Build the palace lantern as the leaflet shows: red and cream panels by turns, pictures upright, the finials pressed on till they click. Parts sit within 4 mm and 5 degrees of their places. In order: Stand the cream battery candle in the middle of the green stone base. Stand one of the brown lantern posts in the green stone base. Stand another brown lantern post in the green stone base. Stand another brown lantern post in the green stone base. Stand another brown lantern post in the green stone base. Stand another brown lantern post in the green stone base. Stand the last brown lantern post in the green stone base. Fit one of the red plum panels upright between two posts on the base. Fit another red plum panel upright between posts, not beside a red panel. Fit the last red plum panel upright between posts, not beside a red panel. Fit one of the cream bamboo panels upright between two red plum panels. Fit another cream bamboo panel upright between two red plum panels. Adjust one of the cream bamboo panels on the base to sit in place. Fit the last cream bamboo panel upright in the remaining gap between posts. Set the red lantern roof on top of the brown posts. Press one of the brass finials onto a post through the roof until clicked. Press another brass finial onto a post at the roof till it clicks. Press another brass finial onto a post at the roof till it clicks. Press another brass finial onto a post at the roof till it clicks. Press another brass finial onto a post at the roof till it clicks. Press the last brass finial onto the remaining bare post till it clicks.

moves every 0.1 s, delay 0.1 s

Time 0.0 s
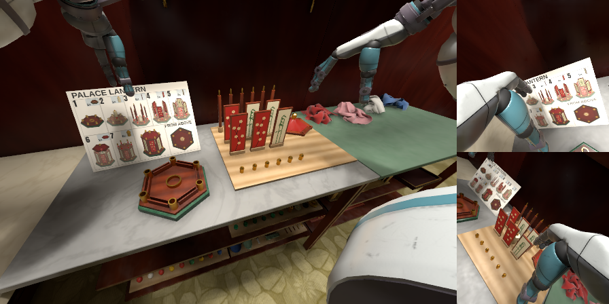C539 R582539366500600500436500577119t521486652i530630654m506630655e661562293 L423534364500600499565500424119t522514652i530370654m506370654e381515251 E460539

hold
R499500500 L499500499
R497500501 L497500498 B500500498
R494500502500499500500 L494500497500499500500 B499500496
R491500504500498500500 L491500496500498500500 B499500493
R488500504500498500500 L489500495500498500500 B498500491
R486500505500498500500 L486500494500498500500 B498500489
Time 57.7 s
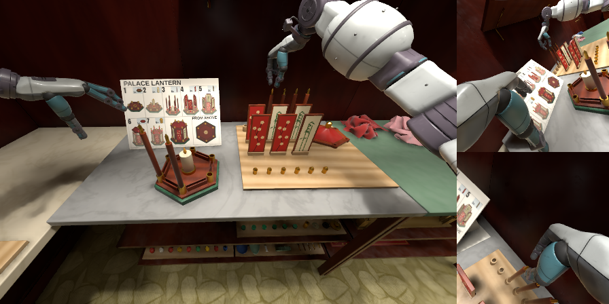C539 R549547424499600498463501593012t522535653i523581655m509554592e612538312 L398560359524594525435534432119t522514652i530370654m506370654e330543227 E499539

hold
hold
R501506500
R501514500
R500523500
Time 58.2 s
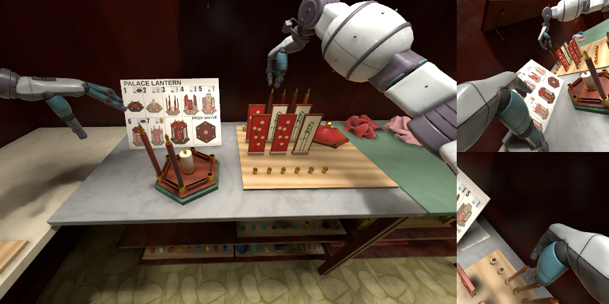C539 R549548424500600499463501593012t522535653i523581655m509554592e613539312 L398560359524594525435534432119t522514652i530370654m506370654e330543227 E499539

R500527500
R500529500
R500528500t500502500i500498500
R500523500t500505500i501495500
R500515500t500505500i501495500
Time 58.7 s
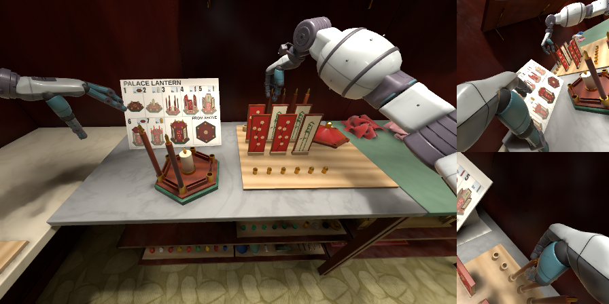C539 R549563424500600499463501593011t522536653i523580655m509554592e615547310 L398560359524594525435534432119t522514652i530370654m506370654e330543227 E499539

R500507500t500505500i501494500
R500502500501500499500t500505500i501495500
Ri500495500e502497499
R500501500500500500500t500502499i500497499
Rt500507497i501492497m500500498
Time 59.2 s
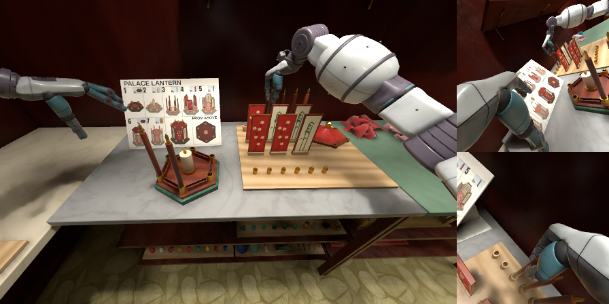C539 R549565424500600500463501593003t522541654i524574656m509554592e616549309 L398560359524594525435534432119t522514652i530370654m506370654e330543227 E499539

Rt501513495i502487495m500499496
Rt501514496
Ri502488496m500500496
Rm500500496
Rm500500496
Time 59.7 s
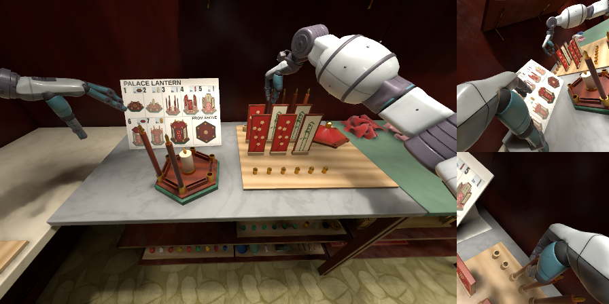C539 R549566424500600499463501593001t522542653i524573654m509554588e616549309 L398560359524594525435534432119t522514652i530370654m506370654e330543227 E499539

R501498500m500500496
R501490500
R500480500m500500496
R499470500
R498464499m500500497
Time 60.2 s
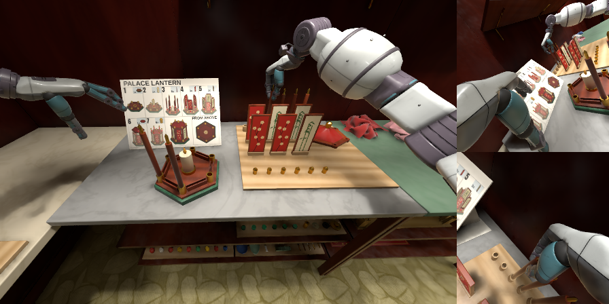C539 R549560424500600499463501593001t522542653i524573655m509554582e616547310 L398560359524594525435534432119t522514652i530370654m506370654e330543227 E499539

R491459495500498500500m500501498e492477505
R482457489500496500500e491476505
R472461483500495500500e490481505
R463469478500493500500e488487506
R458478476500492500500e488491506
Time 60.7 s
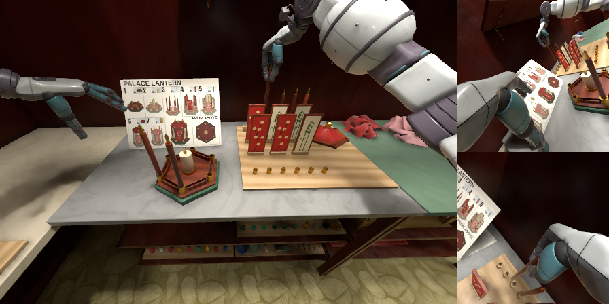C539 R540539419500600499458500591001t521542653i524573655m509555579e611536313 L398560359524594525435534432119t522514652i530370654m506370654e330543227 E499539

R456482475500492500500e488491506
R455488473499492500500
R454491472499492500500
R454494472499492501500
R454495472499492501500
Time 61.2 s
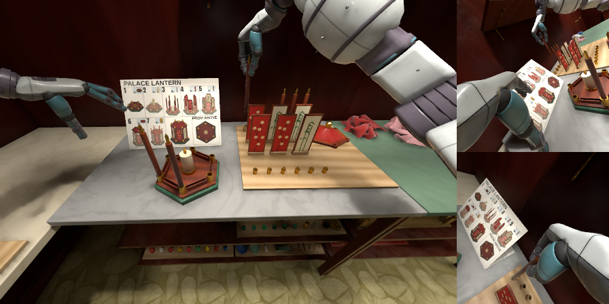C539 R516531404500600499444500583001t521542653i524573655m509555579e605533316 L398560359524594525435534432119t522514652i530370654m506370654e330543227 E499539

R455496472499492501500e485498506
R454495471500492501500e483496507
R455495470500492500500e483497506
R455497470499492500500e480498507
R455497471499493501500e477498508
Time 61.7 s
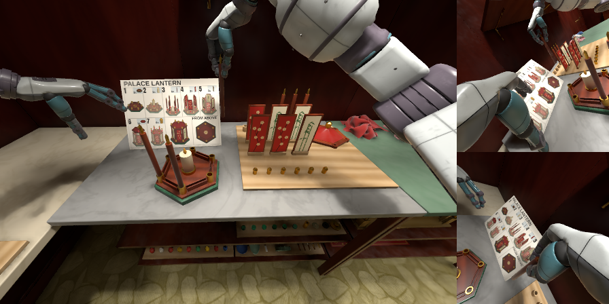C539 R491530388500600499433500574001t521542653i524573655m509555579e595532320 L398560359524594525435534432119t522514652i530370654m506370654e330544227 E499539

R454500471499493501500e476500508
R454502470500492501500e477501507
R455505470500492501500e476502507
R456509471500492501500e474504507
R456513472499492500500e475506506
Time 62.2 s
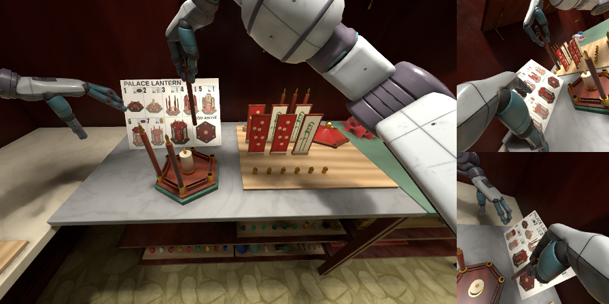C539 R466531372499600499423500564001t521542653i524573655m509555579e583532324 L398560359524594525435534432119t522514652i530370654m506370654e330543227 E499539

R457518473499492500500t503513496m500501499e477509505
R460524475500493501500
R467530480500494501500
R475536485500495501500
R486532492500497501500
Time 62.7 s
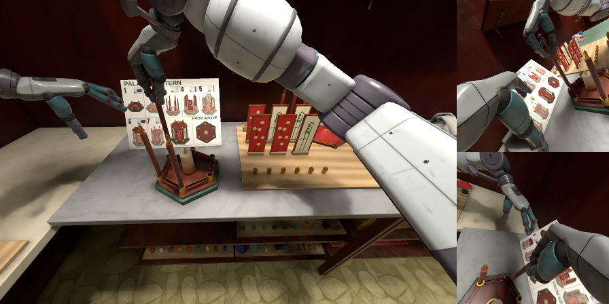C539 R446543359499600499415500553002t522542653i524573655m509556579e570537326 L398560359524594525435534432119t522514652i530370654m506370654e330543227 E499539

R495524496
R500512499
hold
hold
hold
R501503500
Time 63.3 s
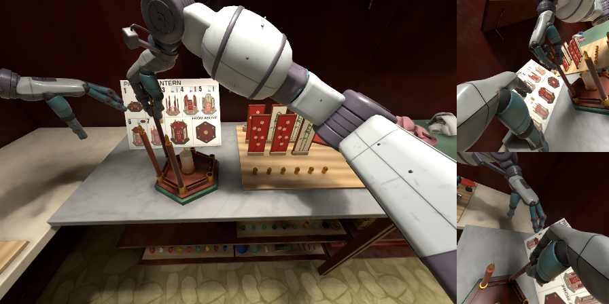C539 R443552357498600499414499551002t522542653i524573655m509556579e569545326 L398560359524594525435534432119t522514652i530370654m506370654e330543227 E499539

R501505501
R501505501
R501504500
R500505500
R500506500
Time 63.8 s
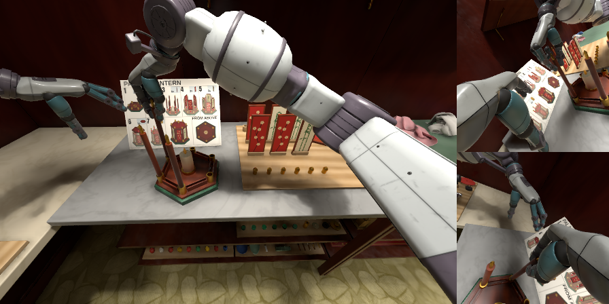C539 R444554358498600498414499551002t522542653i524573655m509556579e570546326 L398560359524594525435534432119t522514652i530370654m506370654e330543227 E499539

hold
hold
hold
hold
R499506500e501499500
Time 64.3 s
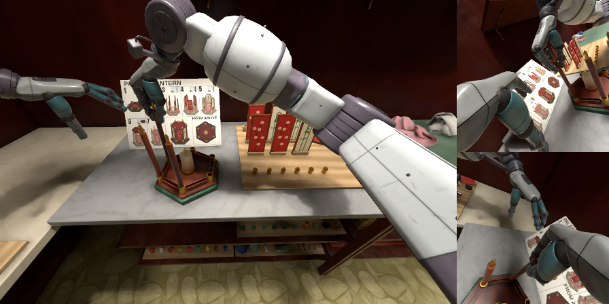C539 R444556358498600498414499551002t522542653i524573655m509556579e570547326 L398560359524594525435534432119t522514652i530370654m506370654e330543227 E499539

R499511500500500499500
R499512499
R499511499t501510497i501491497
R499509500t500503499i500497499
R500506500t500499500i500501500
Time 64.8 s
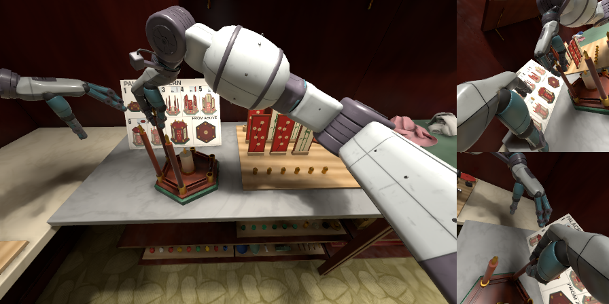C539 R443561357499600499414500551002t522542653i524573655m509556579e571548326 L398560359524594525435534432119t522514652i530370654m506370654e330543227 E499539

hold
Rt500499500
Rt500499500i500501500
R500499500
R500490500t500495500i499505500m500500502
R500479500i499505500m500498505
R500470500m500496507
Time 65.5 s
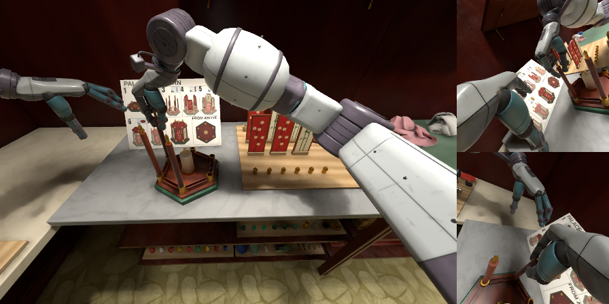C539 R443560357499600498414500551007t522539653i524576655m509556579e571549326 L398560359524594525435534432119t522514652i530370654m506370654e330543227 E499539

R500466500m500499505
R501462501i500501500m500500503e494474501
R504461504500502500500m500500503
R514458510500506500500m500500503
R524459517500510499500m500500503
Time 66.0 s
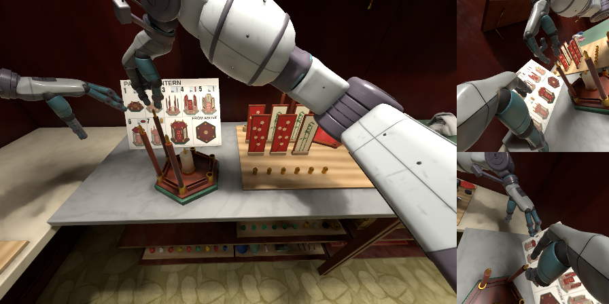C539 R444542358499600499415500553011t522535653i523581655m509554586e568537327 L398560359524594525435534432119t522514652i530370654m506370654e330543227 E499539

R534467523500512499500m500500503
R541479525500512500500m500500503e524486495
R546489527500512500500m500500503e532492493
R548496527501511499500m500501502
R548502526501511499500
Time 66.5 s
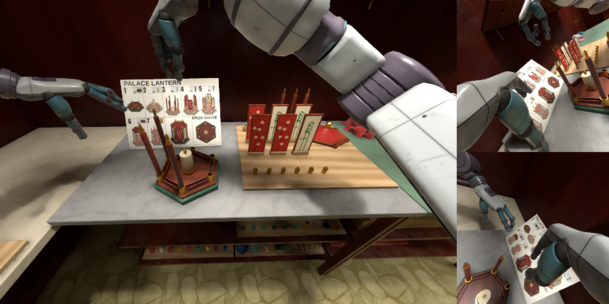C539 R463526370499600498428501569011t522535653i523581655m509553591e578528324 L398560359524594525435534432119t522514652i530370654m506370654e330543227 E499539

R547506526500511500500
R547507526500508500500
R548508526500505499500e530506490
R548510526500504499500e528505490
R548509526500504499500e526506490
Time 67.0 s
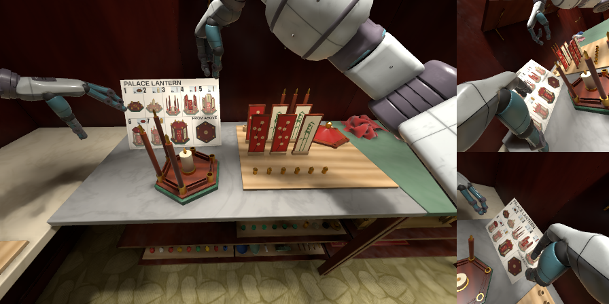C539 R489529384499600499440501580012t522535653i523581655m509554592e594531320 L398560359524594525435534432119t522514652i530370654m506370654e330543227 E499539

R547509525500504500500e523507491
R547508526500505500500e523505490
R547509526501505499500
R548509525501505499500
R548509525500505500500
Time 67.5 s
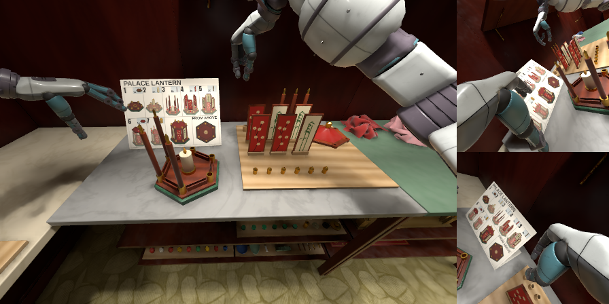C539 R515534398500600499447501585012t522535653i523581655m509554592e607534315 L398560359524594525435534432119t522514652i530370654m506370654e330543227 E499539

R548510526500505500500
R547510526500505499500
R547509525501506499500e513502492
R547510525501506500500e513501492
R547511525500505500500e510502493
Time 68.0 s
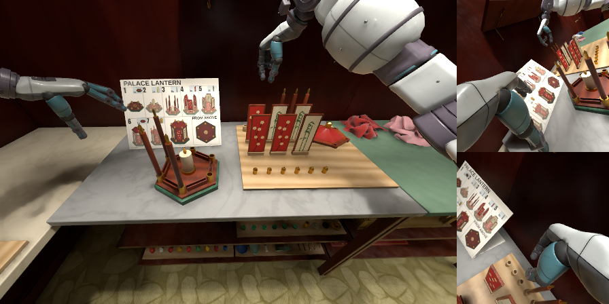C539 R541539412500600499455501589012t522535653i523581655m509554592e615537310 L398560359524594525435534432119t522514652i530370654m506370654e330543227 E499539

R543512523500505499500e506502496
R538511521501504499500e505502497
R526511514501503499500
R515510508
R505506503
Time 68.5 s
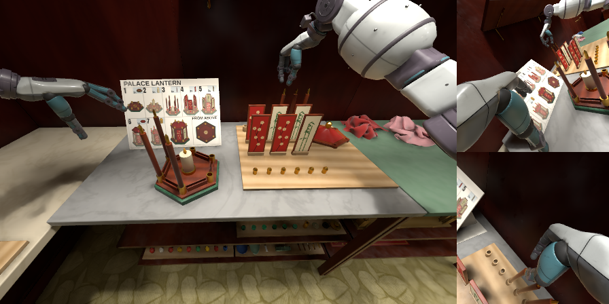C539 R562545424500600498462501593012t522535653i523581655m509554592e618538309 L398560359524594525435534432119t522514652i530370654m506370654e330543227 E499539

hold
hold
hold
R500506500
R500514500
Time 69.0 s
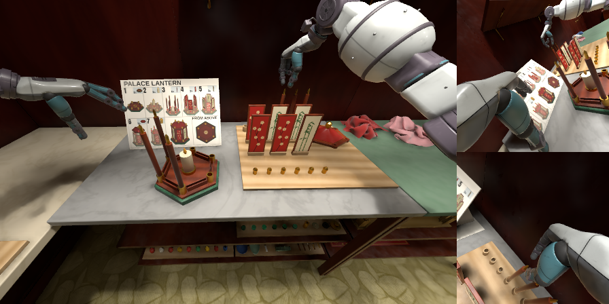C539 R563547425500600499463501593012t522535653i523581655m509554592e618539308 L398560359524594525435534432119t522514652i530370654m506370654e330543227 E499539

R500523500500501501500
R499527500
R500529500
R499528500t500501500i500498500e505511497
R499522500t500504500i501495500
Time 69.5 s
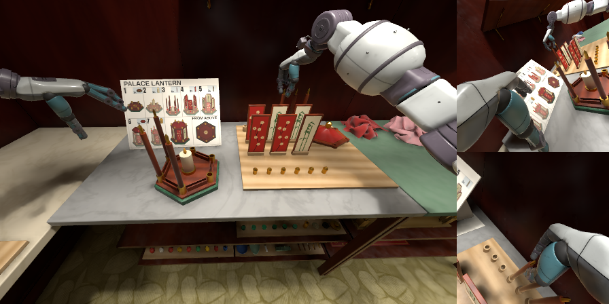C539 R563559425500600499464501593012t522535653i523581655m509554592e621546307 L398560359524594525435534432119t522514652i530370654m506370654e330543227 E499539

R500515500
R500507500t500504500i501495500
Rt500503500i500495500
Rt500503500i500495500
Rt500501500i500497500
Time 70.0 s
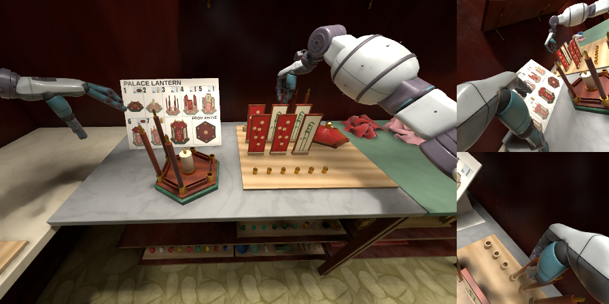C539 R563566425500600499464501593004t522540653i524575655m509554592e622549306 L398560359524594525435534432119t522514652i530370654m506370654e330543227 E499539

R500501500t500504499i501496499
Rt500508498i501492497m500500496
Rt501512497i502489496
Rt501512496i502489496m500500496
Rt501513496i502488496m500500496
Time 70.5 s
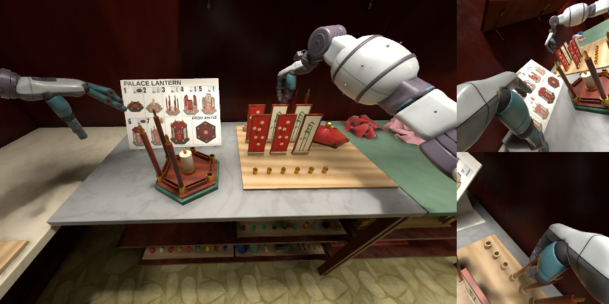C539 R563566425500600499464501593002t521541653i524572655m509554589e622549306 L398560359524594525435534432119t522514652i530370654m506370654e330543227 E499539

Rm500500496
R500498500i502487496m500500496
R500490500t501513496m500500496
R500479500m500500496
R500470500m500500496
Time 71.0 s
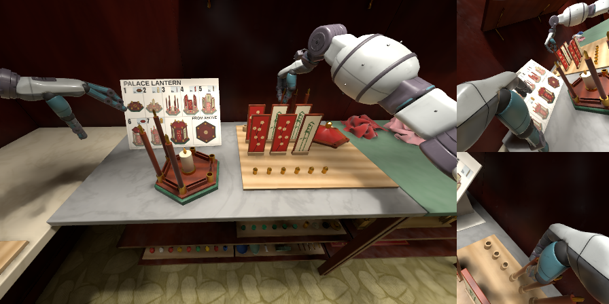C539 R563564425499600499464501593001t521541653i525572655m509554584e622548306 L398560359524594525435534432119t522514652i530370654m506370654e330543227 E499539

R498464499
R490459496m500501498e491478506
R480457493e489475507
R468462488e487479508
R458471484500499499500e486484508
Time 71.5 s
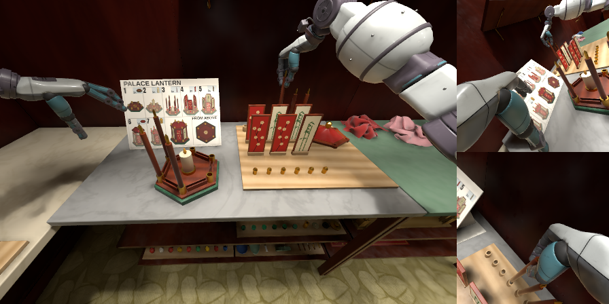C539 R559545423499600499464500593001t521542652i525572655m509555579e618538309 L398560359524594525435534432119t522514652i530370654m506370654e329543227 E499539

R453479483
R451485482500499500500
R450490480499498501500t503513496
R450492478
R452493475500498500500e487495506
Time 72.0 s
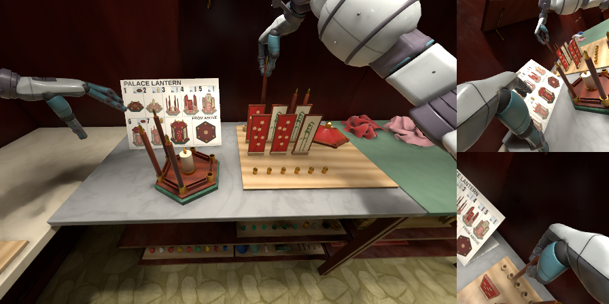C539 R534534413500600499462501592002t521542652i525572655m509556579e609533313 L398560359524594525435534432119t522514652i530370654m506370654e330543227 E499539

R455495471500498500500e491494504
R460496465500498500500
R464498460499497501500
R469498456499497501500
R473499453499498500500
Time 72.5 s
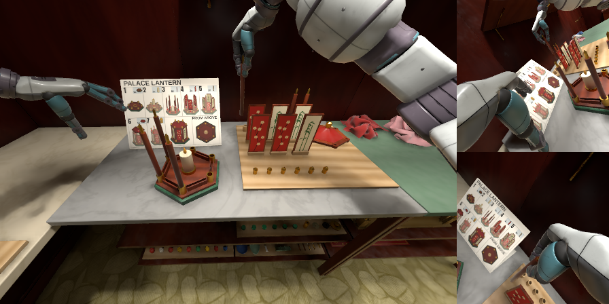C539 R511531396500600500458500591001t521542652i525572655m509556579e605531315 L398560359524594525435534432119t522514652i530370654m506370654e330543227 E499539

R475499451499498500500e502500499
R477499450499497501500e503497498
R479500449499497500500
R481502449499497500500
R481506449499497500500
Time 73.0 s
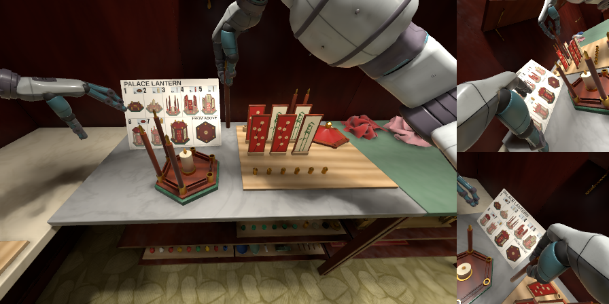C539 R497531370500600500454500589001t521542652i525572655m509556579e606532315 L398560359524594525435534432119t522514652i530370654m506370654e330543227 E499539

R482509450499497500500e499502501
R483515451498496500500e500505501
R485521454498495501500e499510501
R487530461499495501500e502516500
R490536470499495500500e502520500
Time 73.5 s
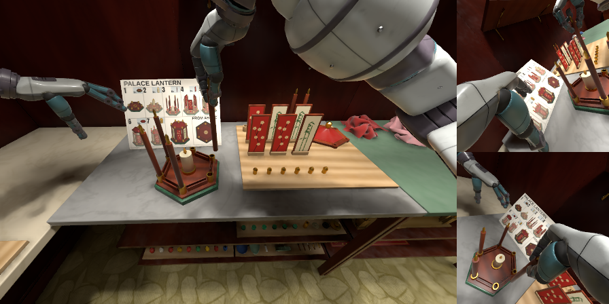C539 R488538343499600500449500586001t521542652i525572655m509556579e606534315 L398560359524594525435534432119t522514652i530370654m506370654e330543227 E499539

R494532483499496500500t504513497e503519499
R498524493e504515498
R500513498499499500500
hold
hold
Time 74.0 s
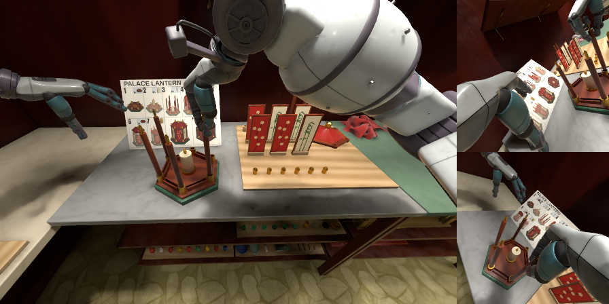C539 R485552334499600499444500583002t523542653i525572655m509556579e607542315 L398560359524594525435534432119t522514652i530370654m506370654e330543227 E499539

hold
R498501502
R498502503
R498503502
R499504501
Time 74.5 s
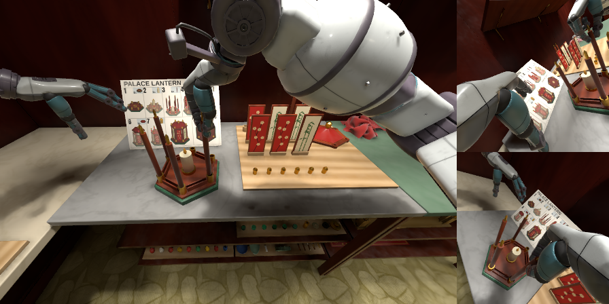C539 R484553334499600499444500583002t523542653i525572655m509556579e606543315 L398560359524594525435534432119t522514652i530370654m506370654e330543227 E499539

R500505501
R501506500
hold
R500504500
Rt501513496
